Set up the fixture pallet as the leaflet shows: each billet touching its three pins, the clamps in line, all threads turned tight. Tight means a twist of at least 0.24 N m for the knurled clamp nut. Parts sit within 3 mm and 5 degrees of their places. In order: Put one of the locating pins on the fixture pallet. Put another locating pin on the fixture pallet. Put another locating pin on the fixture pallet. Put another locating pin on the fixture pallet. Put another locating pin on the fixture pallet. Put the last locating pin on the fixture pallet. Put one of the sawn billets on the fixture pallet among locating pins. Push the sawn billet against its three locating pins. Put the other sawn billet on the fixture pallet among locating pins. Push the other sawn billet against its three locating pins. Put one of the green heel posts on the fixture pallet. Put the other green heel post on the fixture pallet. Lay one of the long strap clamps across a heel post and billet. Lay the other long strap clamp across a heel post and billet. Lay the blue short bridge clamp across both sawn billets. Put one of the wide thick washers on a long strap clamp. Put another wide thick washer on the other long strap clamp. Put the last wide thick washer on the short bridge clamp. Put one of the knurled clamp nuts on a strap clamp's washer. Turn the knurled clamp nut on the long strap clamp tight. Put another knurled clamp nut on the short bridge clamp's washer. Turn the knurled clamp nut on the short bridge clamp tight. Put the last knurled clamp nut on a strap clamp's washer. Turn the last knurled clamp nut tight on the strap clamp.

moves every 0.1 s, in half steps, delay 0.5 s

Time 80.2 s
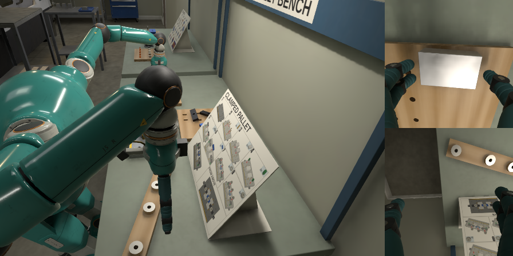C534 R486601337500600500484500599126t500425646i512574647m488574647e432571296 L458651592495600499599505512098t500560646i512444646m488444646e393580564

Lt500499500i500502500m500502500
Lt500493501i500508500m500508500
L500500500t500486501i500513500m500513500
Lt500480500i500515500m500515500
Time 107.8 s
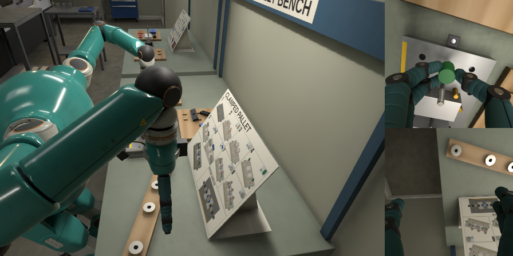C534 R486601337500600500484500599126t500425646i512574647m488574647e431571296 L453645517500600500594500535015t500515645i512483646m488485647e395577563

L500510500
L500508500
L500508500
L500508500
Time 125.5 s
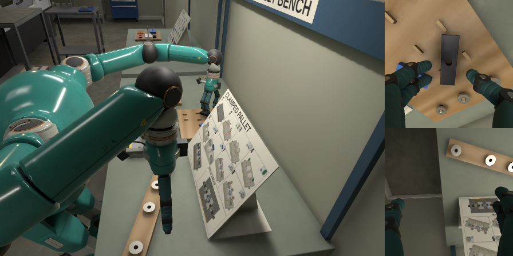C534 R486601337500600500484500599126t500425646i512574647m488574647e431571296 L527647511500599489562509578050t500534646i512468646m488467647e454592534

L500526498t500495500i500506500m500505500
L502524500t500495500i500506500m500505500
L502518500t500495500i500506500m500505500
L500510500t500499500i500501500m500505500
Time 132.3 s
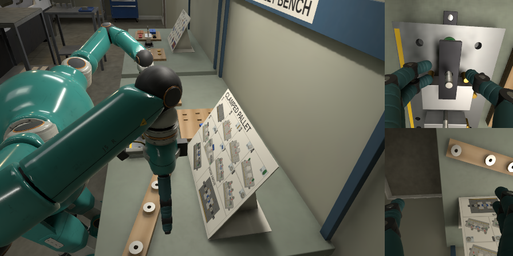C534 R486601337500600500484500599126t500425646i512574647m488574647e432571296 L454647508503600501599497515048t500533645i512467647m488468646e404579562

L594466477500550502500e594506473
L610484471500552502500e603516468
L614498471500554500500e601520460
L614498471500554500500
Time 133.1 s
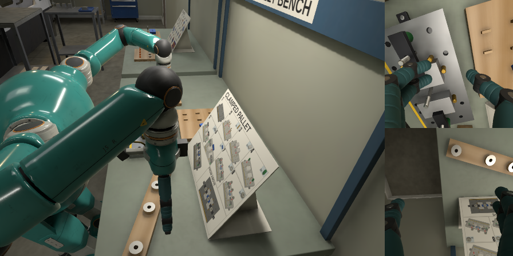C534 R486601337500600499484501599126t500425646i512574647m488574647e432571296 L476634502501600500597499475050t500534645i512467647m488467647e422579557

L604532474502554498500
L588548479502550498500
L557560486502540498500
L526556496500526498500
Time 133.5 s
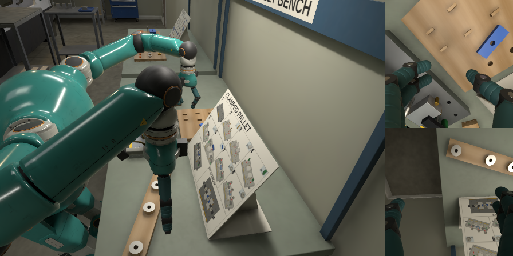C534 R486601337500600499484501599126t500425646i512574647m488574647e431571296 L501635496500600499580500440050t500534645i512467647m488467647e442583546

L508534501500512498500
hold
hold
hold
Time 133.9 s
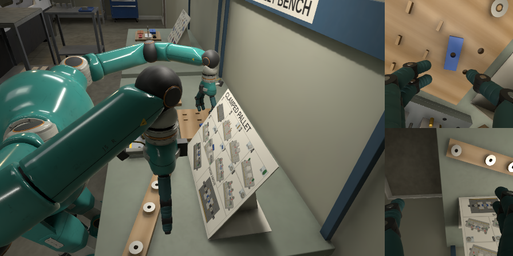C534 R486601337500600499484501599126t500425646i512574647m488574647e431571296 L522644490499600500549500413050t500534645i512467647m488467647e458591528

L498510502t500495500i500505500m500505500
L498520502500502500500
L498528502t500495500i500505500m500505500
L500532500t500495500i500506500m500505500
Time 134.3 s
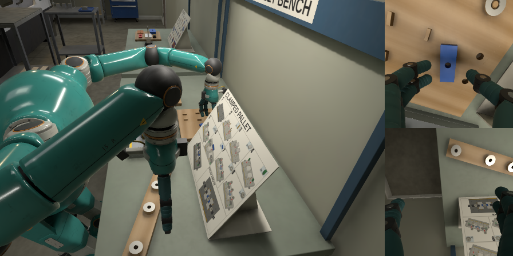C534 R485601337500600500484500599126t500425646i512574647m488574647e431571296 L523648490500600500544500410050t500534645i512467647m488467647e459593527

L500530500t500495500i500505500m500505500
L500522500t500495500i500505500m500505500
L500512500t500495500i500506500m500505500
Lt500495500i500506500m500505500
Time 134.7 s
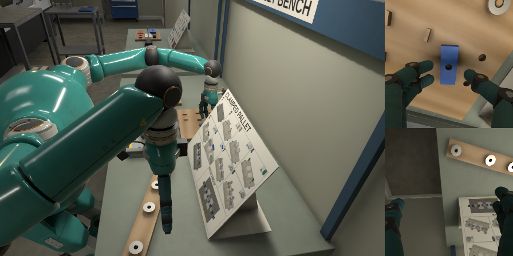C534 R486601337500600500484500599126t500425646i512574647m488574647e431571296 L523651490500600500544500410042t500530645i512471647m488471647e459594528

Lt500496500m500505500
Lt500501500i500506500m500501500
Lt500497499i500503499m500503499
Lt500492497i500506498m500506498
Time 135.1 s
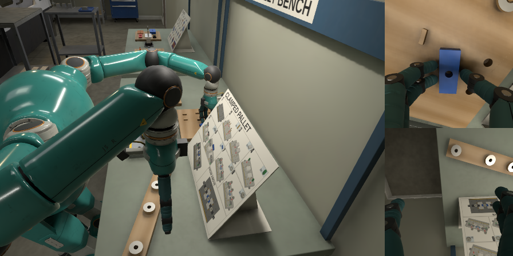C534 R486601337500600500484500599126t500425646i512574647m488574647e431571296 L523656490500600500544500410030t500524645i512476647m488477647e459597528

Lt500486496i500509497m500509497
Lt500486496i500510497m500510497
L500502500
Lm500511497
L500500500
L500490500
L498474500500504500500
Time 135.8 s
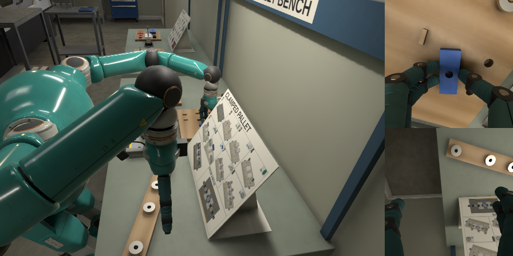C534 R485601337500600500484500599126t500425646i512574647m488574647e431571296 L523656490500600500544500410023t500521645i512480647m488480647e459597528

L496444498500520500500
L488420497500540500500
L463412493500560500500
L435420490500576502500e469454535
L410444489500580502500
L394468486500582502500
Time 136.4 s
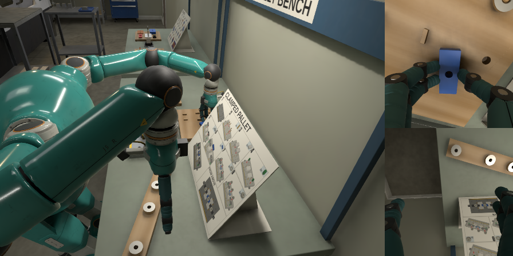C534 R486601337500600500484500599126t500425646i512574647m488574647e431571296 L523653490500600500541500409023t500520645i512480647m488480647e458596528

L386486485498582502500
L386496485498582502500
L384500483500582502500
L384500483500582502500
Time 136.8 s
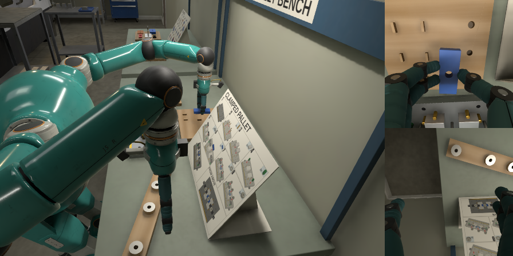C534 R486601337500600500484500599126t500425646i512574647m488574647e431571296 L513636489500600500495500400023t500520645i512480647m488480647e455587533

L384502483500582502500e460488528
L390504484500578502500
L410510487500566502500
L433514490498550504500
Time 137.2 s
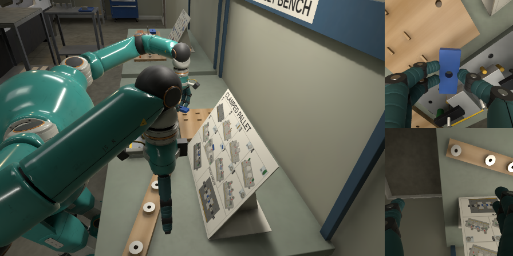C534 R486601337500600500484500599126t500425646i512574647m488574647e431571296 L488633486501600501439501421023t500520645i512480647m488480647e445585543

L463512493498528504500
hold
hold
hold
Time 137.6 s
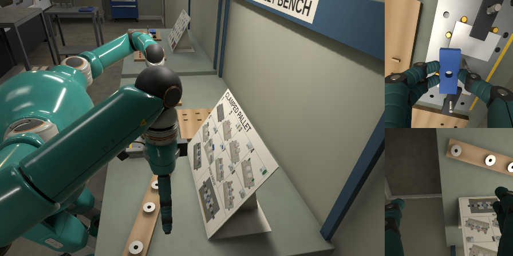C534 R485601337500600500484500599126t500425646i512574647m488574647e432571296 L465634483502600502405502468023t500520645i512480647m488480647e436583550

L500500500500500500500
L500502502
L500506504498500498500
L500510504
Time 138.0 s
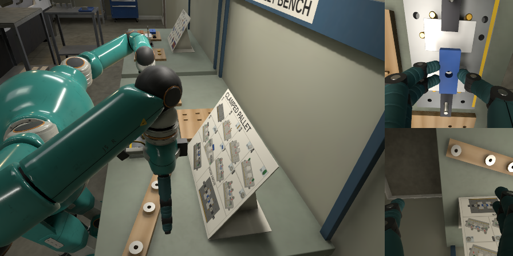C534 R486601337500600500484500599126t500425646i512574647m488574647e432571296 L458636482501600501401501485023t500520645i512480647m488480647e434584552

L500510502
L500510500
L500510498
L500510498
L500510500
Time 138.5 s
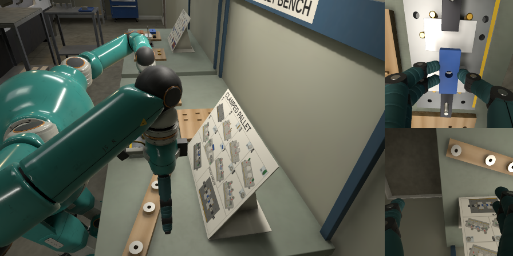C534 R486601337500600500484500599126t500425646i512574647m488574647e432571296 L458636482501600501401501485023t500520645i512480647m488480647e433584552

L500512500
L500512500
L500510500
L500510500
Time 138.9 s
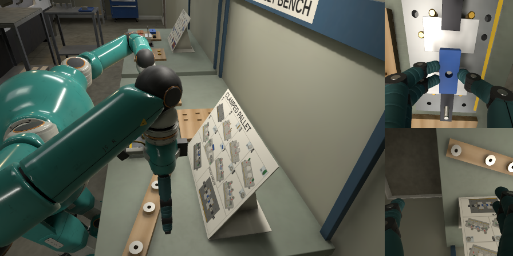C534 R486601337500600500484500599126t500425646i512574647m488574647e432571296 L458639482501600500401501485023t500520645i512480647m488480647e433585552

L500510500
L500510500
L500510500
L500510500
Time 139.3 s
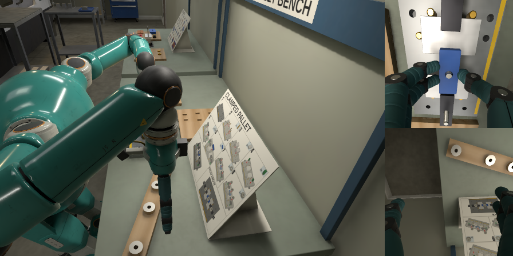C534 R486601337500600500484500599126t500425646i512574647m488574647e432571296 L458642482501600500401501485023t500520645i512480647m488480647e433587553

L500510500
L500510500
hold
hold
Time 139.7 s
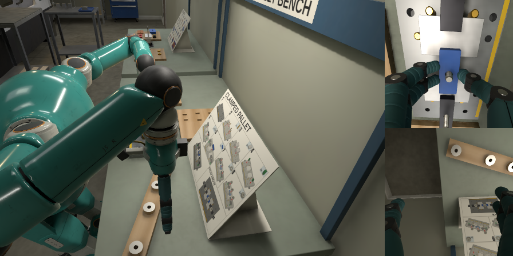C534 R486601337500600500484500599126t500425646i512574647m488574647e432571296 L458644482501600500401501485023t500520645i512480647m488480647e433588553

hold
L500500500t500494498i500505499m500505499
Lt500499500i500501500m500501500
Lt500502500i500499500m500499500
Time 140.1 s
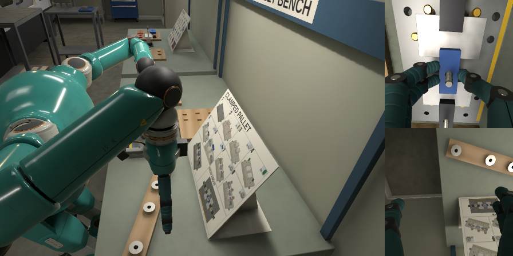C534 R486601337500600500484500599126t500425646i512574647m488574647e432571296 L458646482501600500401501485023t500520645i512480647m488480647e434589553

Lt500503500i500497500m500497500
Lt500504500i500496500m500496500
Lt500506500i500493500m500493500
hold
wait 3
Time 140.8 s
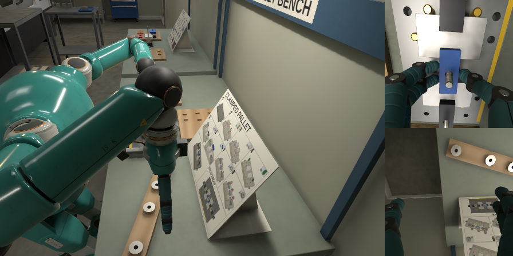C534 R486601337500600500484500599126t500425646i512574647m488574647e432571296 L458646482501600500401501485030t500524646i512477647m488477647e434589553

L500492500
L500476500
L500450500
L500424500500500502500e494458499
L500420500e497456492
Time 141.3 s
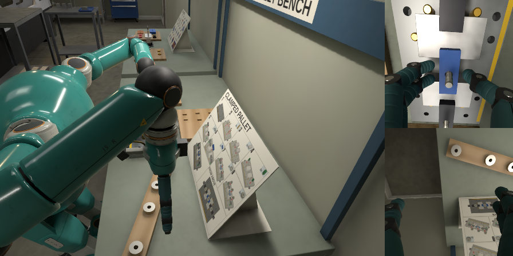C534 R486601337500600500484500599126t500425646i512574647m488574647e432571296 L458646482501600500401501485040t500529646i512472647m488472647e434589553

L500438498498500502500
L500466500
L500484500
L500496500
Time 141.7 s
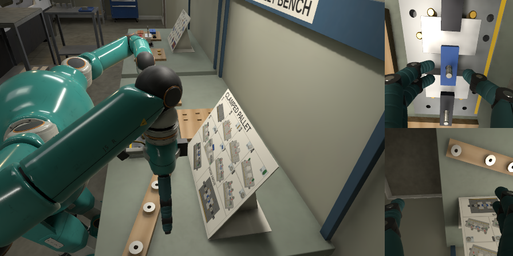C534 R486601337500600500484500599126t500425646i512574647m488574647e432571296 L458639482501600500401502485040t500529646i512472647m488472647e433587553

hold
hold
B500501499
B499503497
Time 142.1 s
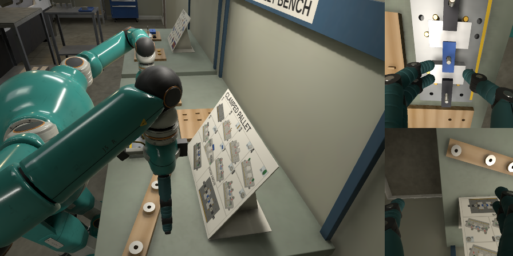C534 R486601337500600500484500599126t500425646i512574647m488574647e432572296 L458628482500600499401500485040t500529646i512472647m488472647e432580552

B499507493
B498511490
B498515486
B498518483
B497521480
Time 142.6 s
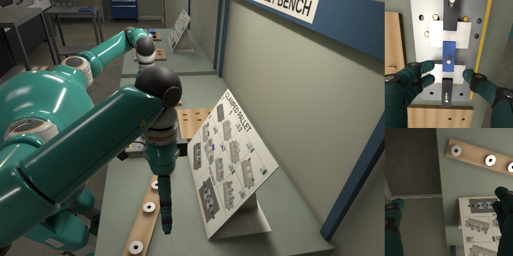C534 R485601337500600500484500599126t500425646i512574647m488574647e431572296 L458627482500600500401500485040t500529646i512472647m488472647e433580552

B496524477
B496527474
B496530472
B496532469
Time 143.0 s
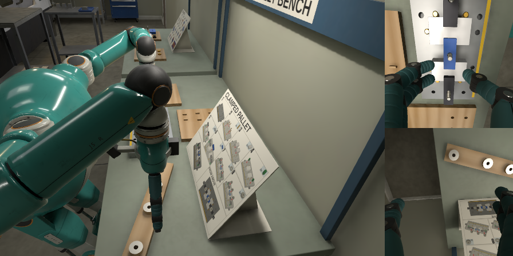C534 R481601338500600500487500599126t500425646i512574647m488574647e426572298 L459627484500600500401500489040t500529646i512472647m488472647e435580554

B496534467
B495536466
B495538465
B495539463
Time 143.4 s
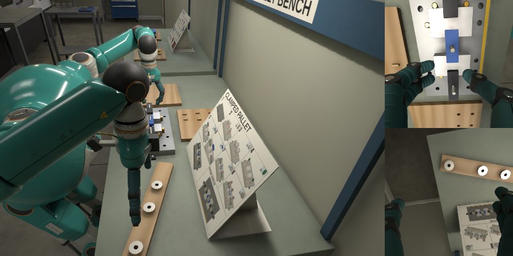C534 R470601343500600500495500600126t500425646i512574647m488574647e411572308 L460627490500600500400500497040t500529646i512472647m488472647e443580562

B495539462
B495539462
B495539463
B495539463
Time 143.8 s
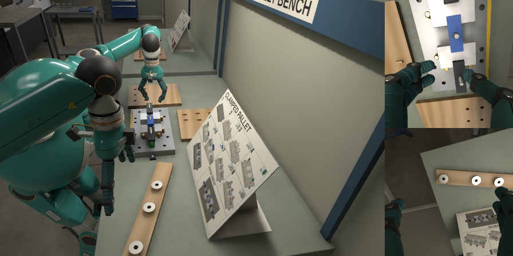C534 R457601349500600500506500600126t500425646i512574647m488574647e395572320 L462627496500600500400500507040t500529646i512472647m488472647e452580570

B495539464
B495538465
B495536466
B496534467
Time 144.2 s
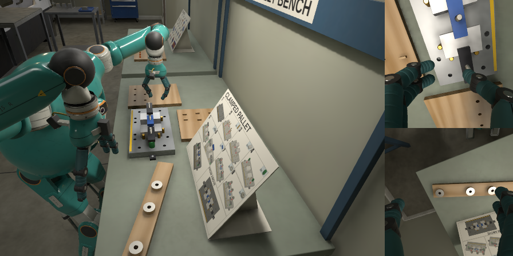C534 R444601357500600500517500599126t500425646i512574647m488574647e379572336 L465627503500600500402500518040t500529646i512472647m488472647e464580577

B496532469
B496529472
B496526475
B497523478
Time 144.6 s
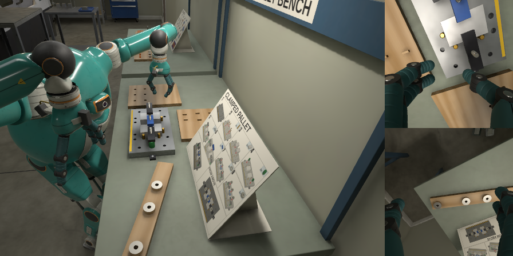C534 R433601366500600500526500597126t500425646i512574647m488574647e369572348 L469627509500600499404500527040t500529646i512472647m488472647e473580582

B497521481
B497518483
B498514486
B499510490
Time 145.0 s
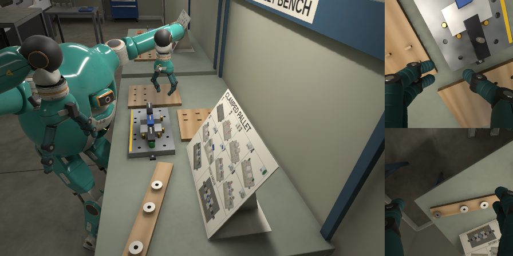C534 R424601374500600500534500594126t500425646i512574647m488574647e358572363 L472628514500600499407500536040t500529646i512472647m488472647e483580587

B499506494
hold
hold
hold
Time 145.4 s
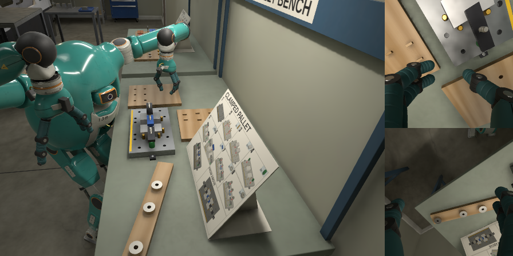C534 R419601380500600500540501592126t500425646i512574647m488574647e352572374 L475628517500600499409500541040t500529646i512472647m488472647e490580589

hold
hold
L525502490500484500500t500503500i500498500m500498500
L552506478500466500500t500506500i500495500m500495500
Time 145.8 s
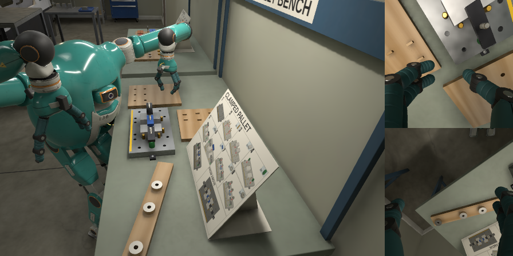C534 R418601382500600500541500591126t500425646i512574647m488574647e350572377 L475628518500600499409500542040t500529646i512472647m488472647e493580590

L580510468500450500500
L598510462502440499500
L605510458502434499500
L607510457502432499500e516506453
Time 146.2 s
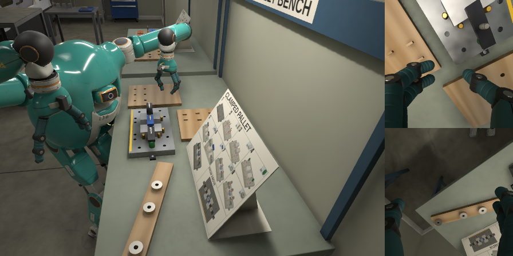C534 R418601382500600500541500591126t500425646i512574647m488574647e350572377 L477627517500600499408500538041t500529646i512471647m488471647e493580589

L608512456500432497500e515502449
L608510456500432497500
L607512457500432497500
L607510457500432497500
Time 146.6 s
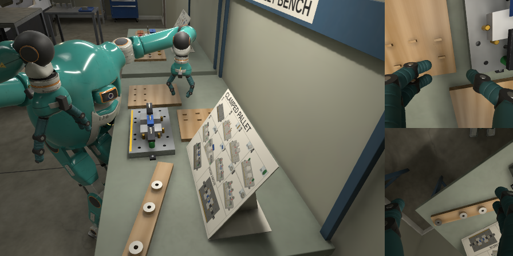C534 R418601382500600500541501591126t500425646i512574647m488574647e350572377 L494629510500600500400500504050t500534646i512467647m488467647e495583585

L607512457500432497500
L607516457500432497500
L598528459500434497500
L586542463499438496500
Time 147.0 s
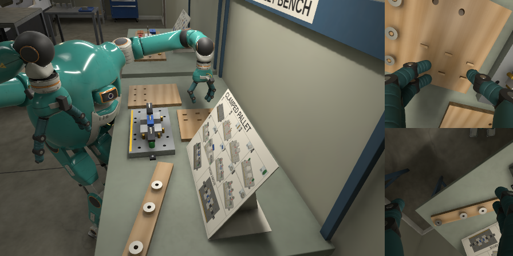C534 R418601382500600500541501591126t500425646i512574647m488574647e350572377 L520632499499600500414499449051t500535646i512467647m488467647e499585570

L561552474499448496500
L534556485500460497500
L516540495500476497500
hold
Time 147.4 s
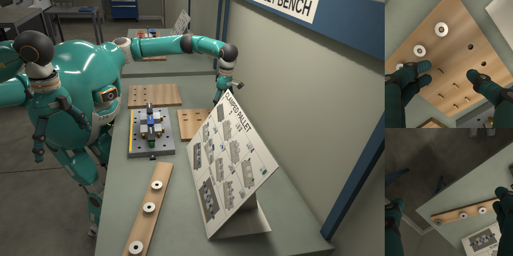C534 R418601382500600499541501591126t500425646i512574647m488574647e350572377 L539635491499600500443499418051t500535646i512467647m488467647e501586556

hold
hold
L497510500t500497500i500503500m500503500
L497522500t500495500i500506500m500506500
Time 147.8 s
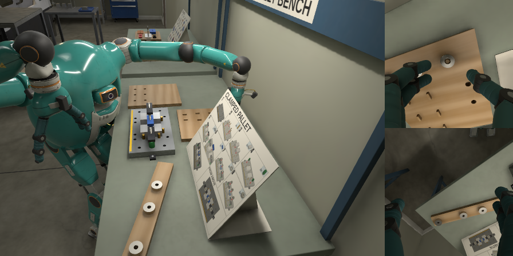C534 R418601382500600500541501591126t500425646i512574647m488574647e350572377 L550645487499600500475500403051t500535646i512467647m488467647e499592541

L499532498t500495500
L499536498t500494500i500506500m500506500
L500534500t500494500i500506500m500506500
L500524500t500494500i500506500m500506500
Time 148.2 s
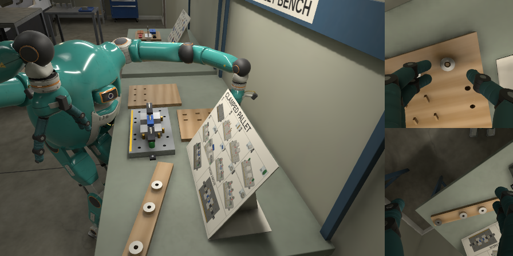C534 R418601382500600500541500591126t500425646i512574647m488574647e350572377 L551646487500600500477500403050t500534646i512467647m488467647e499593540

L500514500t500494500i500506500m500506500
Lt500494500i500506500m500506500
Lt500494500i500506500m500506500
Lt500494499i500506499m500507499
